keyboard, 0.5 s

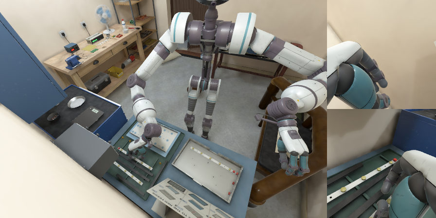R -276 930 405, -8 93 -36, -99 -5 9, 5, tips 24 40 133, 26 77 135, 9 54 93. L 447 661 219, -1 84 -54, 3 54 84, 14, tips 22 -41 153, 30 -75 155, 6 -76 155. Base. Camera 992, -8 74 67, 99 10 0

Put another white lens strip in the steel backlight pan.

R> a23 f23 w21 i4 e10 l2 x1
